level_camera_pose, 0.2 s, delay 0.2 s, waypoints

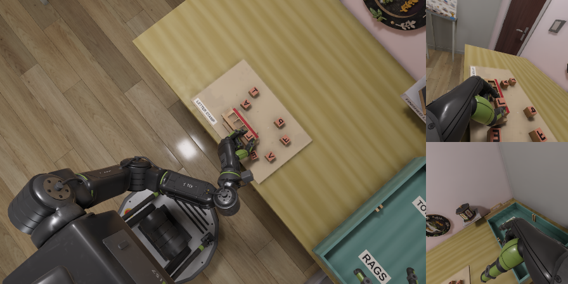R 358 672 -184, -7 56 83, 99 15 -2, 72, tips 15 -12 123, 16 105 124, 7 43 75, -10 40 66, -21 39 60. L 106 939 143, 65 55 51, 63 -1 -78, 6, tips 19 -32 123, 17 -63 125, 6 -45 63, -10 -43 56, -22 -41 51. Base. Camera 988, 0 99 14, 100 0 0
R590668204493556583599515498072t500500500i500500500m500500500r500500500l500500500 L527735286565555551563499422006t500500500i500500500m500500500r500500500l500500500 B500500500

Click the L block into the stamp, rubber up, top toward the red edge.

R590668205493556583599515498071i501500500m500500501r500500501 L527737286565557551563498422000t502462479i506538478
